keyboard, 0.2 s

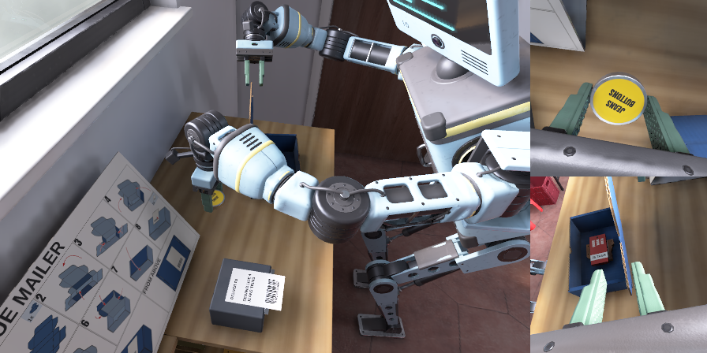R -13 490 921, 2 64 -77, -100 1 -2, 30. L -105 620 557, -1 100 1, 25 -1 97, 58. Base. Camera 719, 3 70 72, 100 -4 0

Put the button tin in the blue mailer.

L> r3 x3
